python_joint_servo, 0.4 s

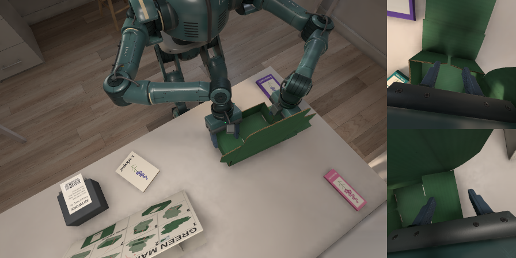R joints 92 32 -86 97 -107 85 63, 544 -111 119, 38 1 -93, 4 -100 1, 71. L joints 86 25 -81 80 -96 97 145, 532 116 81, 1 0 -100, 100 2 1, 49. Torso joints 275. Base. Camera 774 -314 836, -39 15 -91, 39 92 -2
right.servo_j([1.611, 0.554, -1.497, 1.685, -1.868, 1.490, 1.096])
right.gripper.move(0.071)
left.servo_j([1.500, 0.442, -1.406, 1.389, -1.668, 1.685, 2.526])
left.gripper.move(0.049)
torso.move(0.275)
base.move(0.000, 0.000, 0.000)

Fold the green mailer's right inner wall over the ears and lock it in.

right.servo_j([1.531, 0.483, -1.524, 1.589, -1.831, 1.479, 1.078])
right.gripper.move(0.086)
left.servo_j([1.483, 0.438, -1.416, 1.372, -1.673, 1.673, 2.514])
left.gripper.move(0.050)
